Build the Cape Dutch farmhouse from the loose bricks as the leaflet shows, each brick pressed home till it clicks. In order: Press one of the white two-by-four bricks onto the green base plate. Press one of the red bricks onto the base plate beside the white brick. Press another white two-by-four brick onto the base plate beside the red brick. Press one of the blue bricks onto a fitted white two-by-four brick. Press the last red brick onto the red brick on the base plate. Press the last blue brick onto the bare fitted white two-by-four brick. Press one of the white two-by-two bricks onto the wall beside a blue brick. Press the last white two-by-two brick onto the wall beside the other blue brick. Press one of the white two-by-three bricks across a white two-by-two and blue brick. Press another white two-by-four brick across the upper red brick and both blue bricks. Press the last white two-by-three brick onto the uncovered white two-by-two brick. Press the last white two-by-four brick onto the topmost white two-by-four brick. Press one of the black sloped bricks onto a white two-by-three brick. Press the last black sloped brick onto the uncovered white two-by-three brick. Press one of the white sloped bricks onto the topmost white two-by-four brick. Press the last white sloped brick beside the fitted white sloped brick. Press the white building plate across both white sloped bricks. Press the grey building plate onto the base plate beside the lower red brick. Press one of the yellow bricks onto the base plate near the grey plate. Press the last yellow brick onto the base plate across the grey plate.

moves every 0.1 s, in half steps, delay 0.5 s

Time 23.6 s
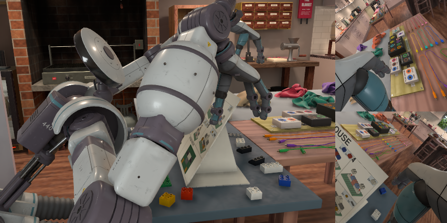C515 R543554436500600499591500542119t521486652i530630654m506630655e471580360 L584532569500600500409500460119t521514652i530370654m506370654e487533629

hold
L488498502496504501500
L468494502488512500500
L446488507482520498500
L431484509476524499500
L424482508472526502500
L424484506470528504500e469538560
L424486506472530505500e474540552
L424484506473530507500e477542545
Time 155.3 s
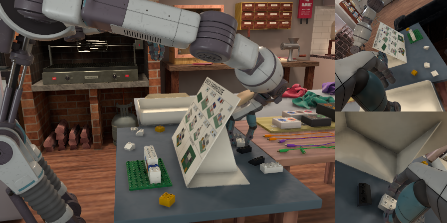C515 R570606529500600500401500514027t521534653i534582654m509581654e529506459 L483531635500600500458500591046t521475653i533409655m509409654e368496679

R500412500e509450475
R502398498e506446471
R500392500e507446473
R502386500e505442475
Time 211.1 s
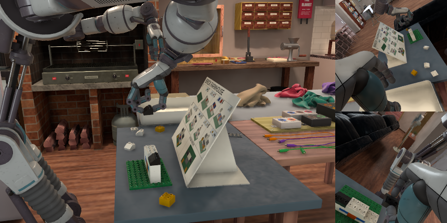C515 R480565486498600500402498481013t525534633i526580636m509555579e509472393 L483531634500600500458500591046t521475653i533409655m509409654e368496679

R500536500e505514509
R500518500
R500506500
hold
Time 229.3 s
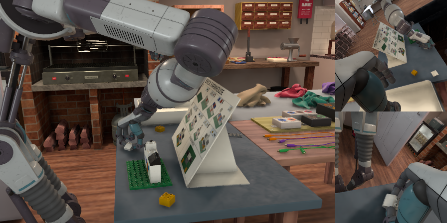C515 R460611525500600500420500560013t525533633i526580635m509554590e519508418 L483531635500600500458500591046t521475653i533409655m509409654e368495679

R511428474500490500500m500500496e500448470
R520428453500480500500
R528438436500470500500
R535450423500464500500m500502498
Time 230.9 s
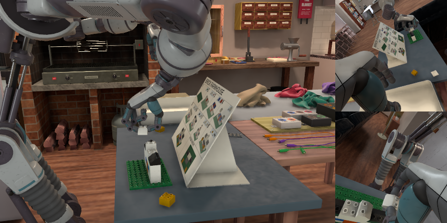C515 R477581484500600502400500503014t525534633i527580636m509556578e503484385 L483531635500600500458500591046t521475653i533409655m509409654e368496679

R503534494
R500518500
hold
R500500500
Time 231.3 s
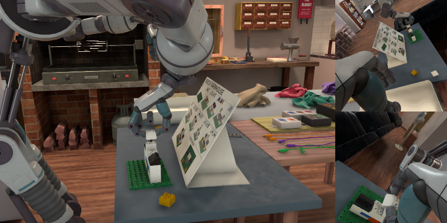C515 R483580469499600502402500483014t525534633i527580636m509556578e496482378 L483531635500600500458500591046t521475653i533409655m509409654e368496679

hold
hold
hold
R497502504500502502500
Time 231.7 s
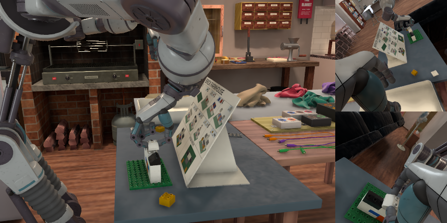C515 R485587467500600501402500482014t525534633i527580636m509556578e497484379 L484531635500600500458500591046t521475653i533409655m509409654e368496679

R495506509500504502500
R497508506
R500508502
R502510500
R500512500e507498507
R500516500
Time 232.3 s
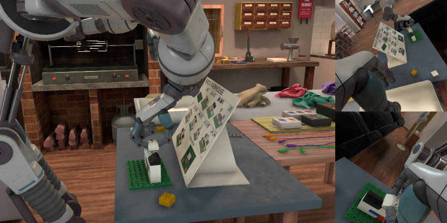C515 R484587467500600501402500482014t525534633i527580636m509556578e497484379 L483531635500600500458500591046t521475653i533409655m509409654e368496679

R500520500
R500518500
hold
hold
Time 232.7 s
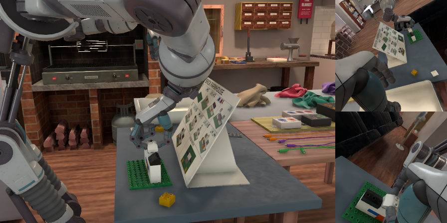C515 R484589468499600501401499483014t525534633i527580636m509556578e498485380 L483531635500600500458500591046t521475653i533409655m509409654e368496679

hold
R500508500t500506498i501492497
R500500500t500500501i500499500
R500500500t500499500i500501500
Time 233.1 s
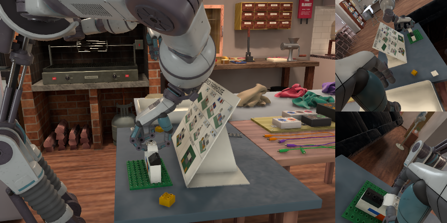C515 R484590468499600501401499483014t525534633i527580635m509556578e499485381 L483531635500600500458500591046t521475653i533409655m509409654e368496679

R500500500
Rt500498500
Rt500498500i500501500
R500498500t500494500i499505500m500500501
Rt500491500i498511499m500499506
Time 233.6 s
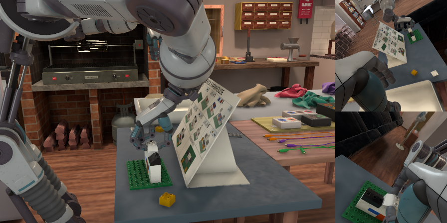C515 R484590468499600501401499483015t525534633i527581635m509556578e498485381 L483531635500600500458500591046t521475653i533409655m509409654e368496679

R500492500t498490506i497513503m500500507
R498484500t499494505i498508503m500500507
R499470504t499498502m500500507
R498460512m499499506
R491460541m499499505
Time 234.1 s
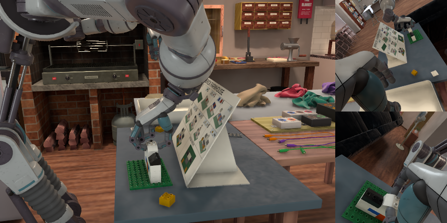C515 R484590468499600501401500483019t525530633i527583635m509556579e498485380 L483531635500600500458500591046t521475653i533409655m509409654e368496679

R483472575500498502500m500499503e554498558
R478496600e578504591
R478514610500498500500e582512609
R474524612500498500500e577524617
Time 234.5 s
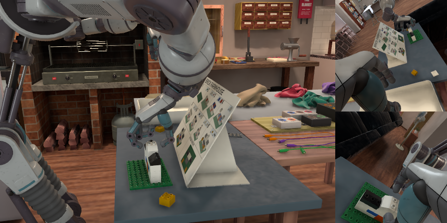C515 R484587468499600501401500483034t524521638i524595638m509556587e497484379 L483531635500600500458500591046t521475653i533409655m509409654e368496679

R474524612502496500500e570528620
R474524612e560530623
R474526612502498502500e550532623
R474526612502498500500e542532624
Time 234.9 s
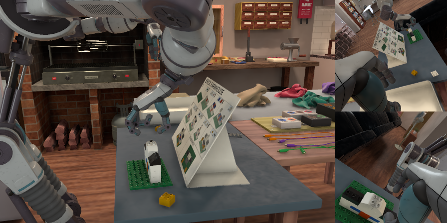C515 R481581481499600501402499483032t524522636i524595638m509554592e507483390 L483531634500600500458500591046t521475653i533409655m509409654e368495679

R474528612502496500500e534534625
R474526612e526534624
R476524612502498500500e517530621
R474526610502498500500e509534620
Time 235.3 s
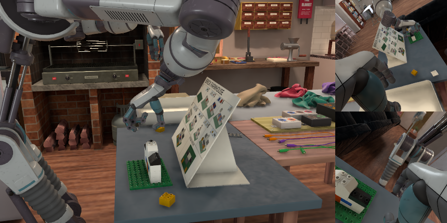C515 R476586504500600500402500480032t524522636i524595638m509554592e522489415 L483531635500600500458500591046t521475653i533409655m509409654e368496679

R474526610502496500500e503534617
R476526612e494532616
R476526612502498500500e488532614
R476526612502498500500e484530613
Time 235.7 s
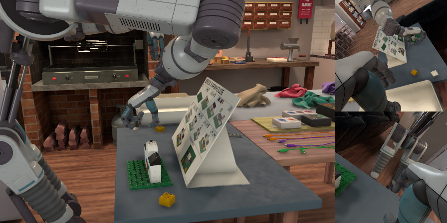C515 R471591524499600499402499478032t524522636i524595638m509554592e529495442 L483531635500600500458500591046t521475653i533409655m509409654e368496679

R473528608502496500500e478530610
R476526600e474528598
R481526589e472526584
R486530564502498500500
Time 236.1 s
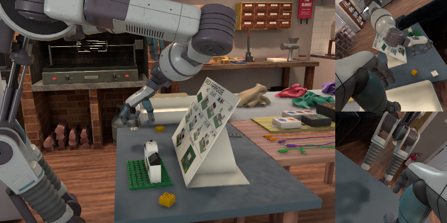C515 R466596550499600499403499476032t524522636i524595638m509554592e530502467 L483531635500600500458500591046t521475653i533409655m509409654e368495679

R491528541
R496516519
R499506506
hold
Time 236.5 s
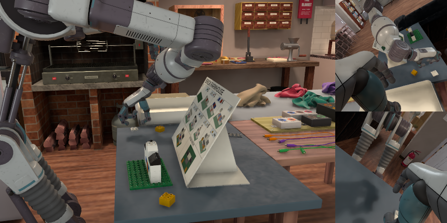C515 R461601573499600499403499474032t524522636i524595638m509554592e526508490 L484531635500600500458500591046t521475653i533409655m509409654e368495679

hold
hold
R500512500t500502497i500498497
R502520498500498498500t501506497i501494497
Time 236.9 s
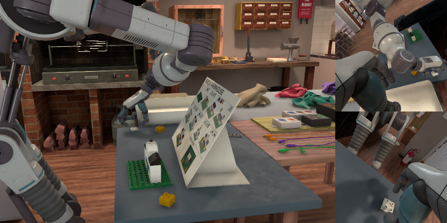C515 R458607583499600499404499473032t524522636i524595638m509554592e522513500 L483531635500600500458500591046t521475653i533409655m509409654e368495679

R502524498t500509498i501492498
R502520500t500511499i501490499
R500514500i501489500
Ri501489500
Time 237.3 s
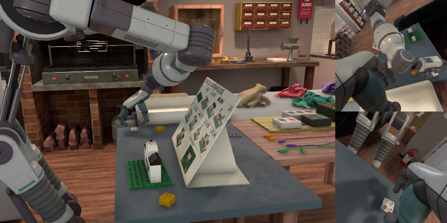C515 R459607583500600500404500473032t524522636i524595638m509554592e522513500 L483531635500600500458500591046t521475653i533409655m509409654e368495679

Rt501504500i501495500
Rt500497500i500498499
Rt501502497i501494496m500500497
Rt501507496i502489494m500499496
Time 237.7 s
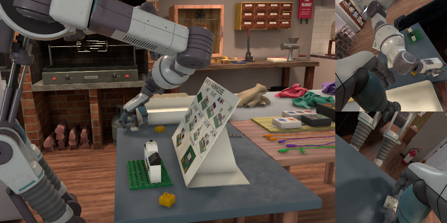C515 R459611583500600500404500472020t524530634i525587635m509554592e521515500 L483531635500600500458500591046t521475653i533409655m509409654e368495679

Rt501511496i502489495
Rt501512495i503486494m500500496
R500498500t501513494m500500496
R500482498i502485494m500500496e506484499
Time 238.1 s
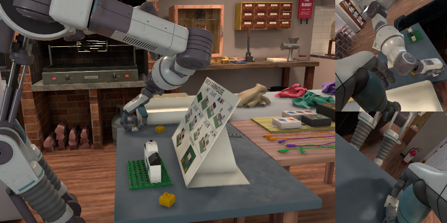C515 R459611583500600500404500472013t524533634i526580636m509554592e521515500 L483531635500600500458500591046t521475653i533409655m509409654e368495679

R501460492m500500496e513472492
R508444471e522462469
R513442444m500500496e529460442
R518448419500502500500e532460419
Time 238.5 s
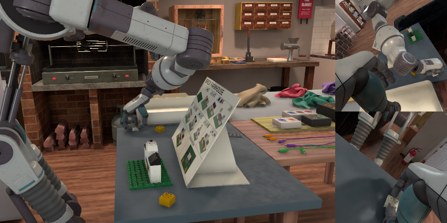C515 R459611583500600500404500472013t525533634i526579635m509553588e521515500 L483531635500600500458500591046t521475653i533409655m509409654e368495679

R522460402e528464404
R525472394498502500500m500501498e523470394
R525474392498502500500e519470393
R522478390498502500500e514472389
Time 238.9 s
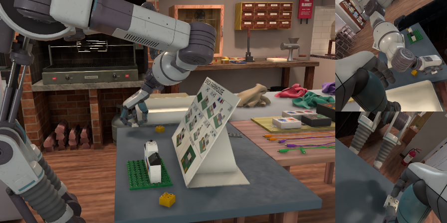C515 R459606581501600500404501472012t525534634i526579636m509554584e523510497 L483531635500600500458500591046t521475653i533409655m509409654e368496679

R525478392498502500500t500512494i503484492m500502499e508470388
R527476392498502500500e500468387
R525478392498502500500e494470386
R525478392498502500500e487470385
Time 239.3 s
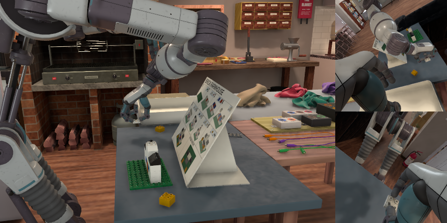C515 R464595561501600501404501473012t525534634i526579636m509554580e529502478 L484531635500600500458500591046t521475653i533409655m509409654e368495679

R525478392498502500500e481470383
R525476392498502498500e473470382
R525478392e465472381
R527478392496502501500e459470382
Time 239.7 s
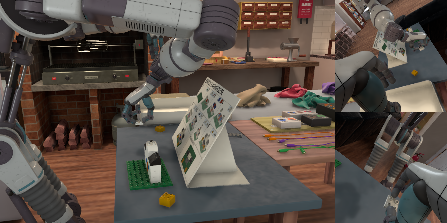C515 R468591542501600501403502475013t525534634i526579636m509556579e531496455 L483531635500600500458500591046t521475653i533409655m509409654e368495679

R527478392496504501500e451472383
R524478390e441476383
R525478392498502498500e433476385
R524482400e433480398
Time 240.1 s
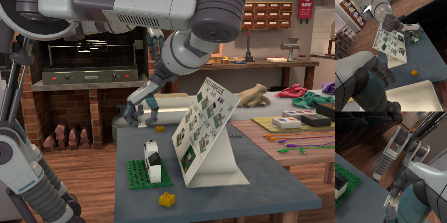C515 R473586517502600501403502477014t525534634i526579636m509556578e527490429 L483531635500600500458500591046t521475653i533409655m509409654e368496679

R521490409e435488414
R519500425e445492432
R515514440498502498500
R510526465
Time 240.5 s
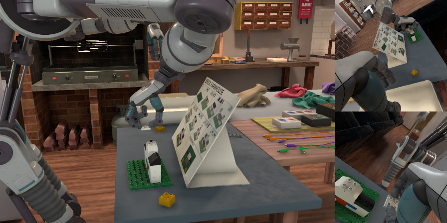C515 R477581497502600500402502479014t525534634i526579636m509556578e516484404 L483531635500600500458500591046t521475653i533409655m509409654e368496679

R506528485
R504520498
hold
hold
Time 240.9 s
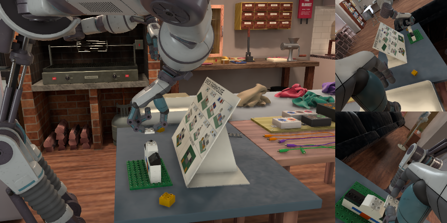C515 R482578476502600501402502479014t525534634i526579636m509556578e502481384 L483531635500600500458500591046t521475653i533409655m509409654e368495679

hold
hold
R500504500498498502500
R502506502499496504500t499512495
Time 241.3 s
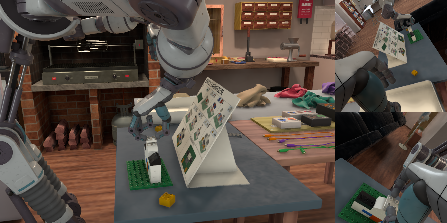C515 R483583471503600500402502480014t525534634i526579636m509556578e499483381 L483531635500600500458500591046t521475653i533409655m509409654e368496679

R502508502
R502506500500498500500
R500510498
R498512500
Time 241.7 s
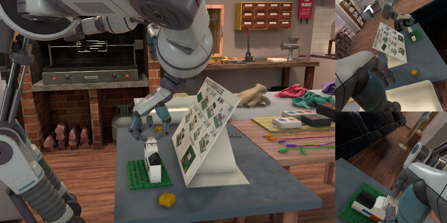C515 R483583471503600500402503480014t525534634i526579636m509556578e499483381 L483531635500600500458500591046t521475653i533409655m509409654e368495679

R498520500
R500526498
Rt502513495i503484493
R500520498
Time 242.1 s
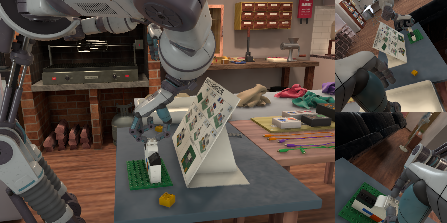C515 R483584471501600499402501478014t524533634i526579636m509556578e501483383 L484531635500600500458500591046t521475653i533409655m509409654e368496679

hold
Rt501509499i502487495
R499518496t500506500i502489496m500499501
R500506498t500502501i501491497m500499503
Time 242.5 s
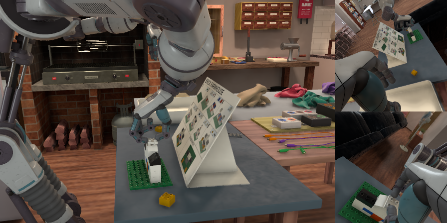C515 R483585471502600499402502478011t524536631i526577635m509556578e501484383 L483531635500600500458500591046t521475653i533409655m509409654e368495679

R500494500t500499502i501494498m500499504
R500494500i501495498m500499505
R500496502m500499505
Rm500499504
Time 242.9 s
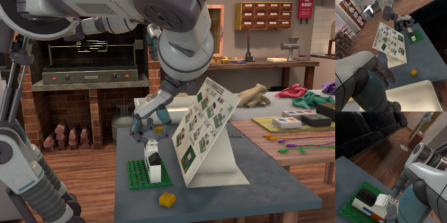C515 R483585471502600499402502478010t525537630i526578636m509556578e501484383 L483531635500600500458500591046t521475653i533409655m509409654e368496679

Rm500500503
hold
hold
R498500496503494506500
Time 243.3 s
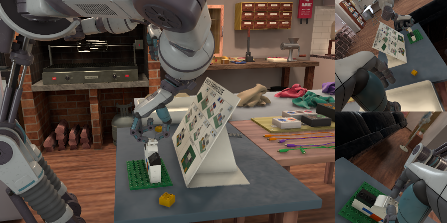C515 R483584471502600499402501478009t525536633i526576636m509555582e501484383 L483531635500600500458500591046t521475653i533409655m509409654e368496679

R493500495505490507500e502492502
R495500495503494506500
R498502498500498502500
R500508500t500501499i500498499m500500501
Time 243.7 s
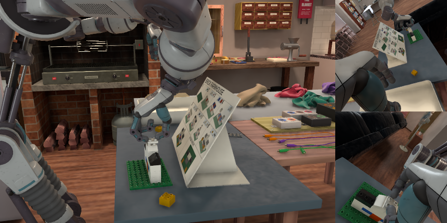C515 R483584471501600499402501478009t525535633i527575636m509554586e501484383 L483531635500600500458500591046t521475653i533409655m509409654e368495679

R500514500
R500518500
R500522498
R500518498
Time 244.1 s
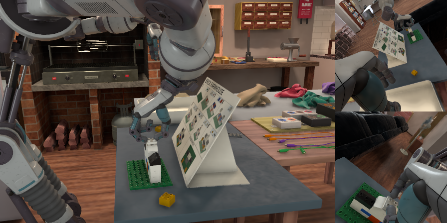C515 R482584471498600501404498474009t525535633i527575636m509554587e501482383 L483531635500600500458500591046t521475653i533409655m509409654e368496679

Rt500500501i501496498
R498516498
hold
Ri501497499
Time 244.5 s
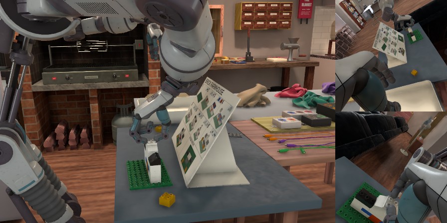C515 R482586471498600501404498474009t525536632i526576636m509554588e502483384 L483531635500600500458500591046t521475653i533409655m509409654e368495679

R500508498t500500501i500499500
R500502500t500499500i499500500
R500500500i500501500
Rt500498500i500502500
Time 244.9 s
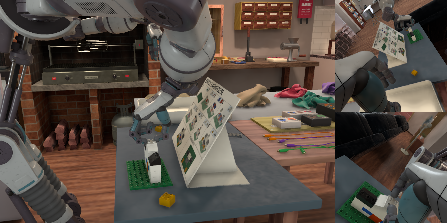C515 R483586471498600502404499474009t525536631i526577635m509554588e501483384 L483531635500600500458500591046t521475653i533409655m509409654e368496679

hold
Rt500496501i499504500
Rt501492501i499508500m500500502
Rt500489502i498511500m500500503
R502500500t501488503i499509500m500500504
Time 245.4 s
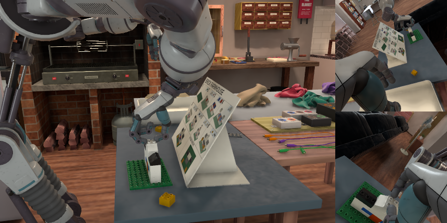C515 R482586471498600502404498474010t524535631i526577635m509554588e501483384 L483531635500600500458500591046t521475653i533409655m509409654e368496679

Rt501489503
Rt501491503m500500502
Rt501493502
Rt501495502
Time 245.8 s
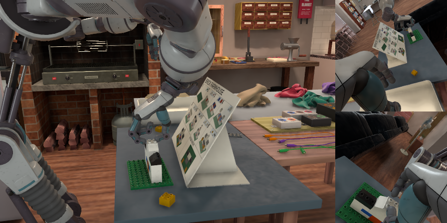C515 R482586471498600501404498474016t524532632i526582635m509554588e502483384 L483531635500600500458500591046t521475653i533409655m509409654e368496679

Rt501496502
hold
R502504500502500504500t501498503
R502504498511500507500
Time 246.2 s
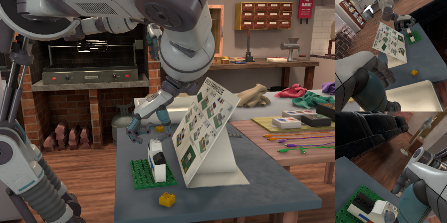C515 R482585471498600501404498474030t524522633i525591635m509554592e501483383 L483531635500600500458500591046t521475653i533409655m509409654e368496679

R503502496519500510500t501499502
R503504494526500511500
R503504494530500512500
R501504494530500514500
R503506494530500516500t500499502
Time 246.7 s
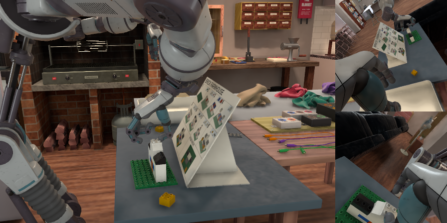C515 R482585471497600502404498473031t524521634i525591635m509554592e501483383 L483531635500600500458500591046t521475653i533409655m509409654e368496679

R503506494530500514500
R501506496526500513500
Rt500499502
Rt500499502
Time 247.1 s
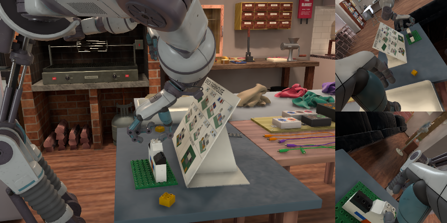C515 R483584471491598518404496473031t524521635i525591635m509554592e494483376 L483531635500600500458500591046t521475653i533409655m509409654e368496679

R498508500
Rt501499502
Rt501499502
hold
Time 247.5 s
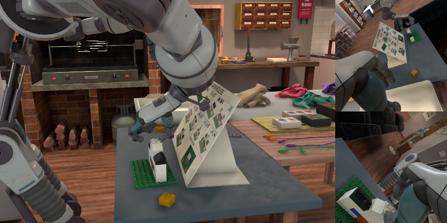C515 R483583471483591537404494472030t524522634i525591635m509554592e487483370 L483531635500600500458500591046t521475653i533409655m509409654e368496679

hold
R500504500t502499502
R500500500
R500498500
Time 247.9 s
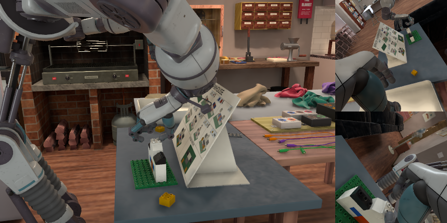C515 R483583471482590539404493472029t523523634i525591635m509554592e486484369 L483531635500600500458500591046t521475653i533409655m509409654e368496679

R500496500t502499501
R500492500
R500492500t500500499
R500494500t499501497
Rt499502497
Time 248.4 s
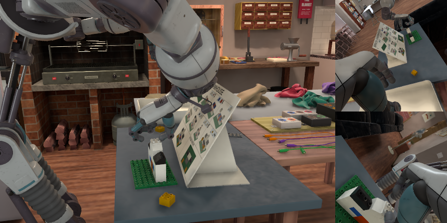C515 R483583471482590539404493472029t524523636i525591635m509554592e486484369 L483531635500600500458500591046t521475653i533409655m509409654e368496679

Rt499503498
hold
hold
R496490501496500501500t500496504i499504504
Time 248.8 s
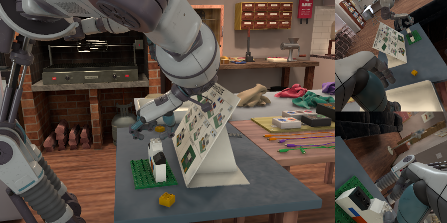C515 R483582471481590539404492472030t525522636i525591635m509554592e486483369 L483531635500600500458500591046t521475653i533409655m509409654e368496679

R492480501490500499500t498493509i498506508
R486472502478502499500t496490514i497507512
R480474504467504498500t498491515i498510515e531490524
R478480505464504499500t500493511
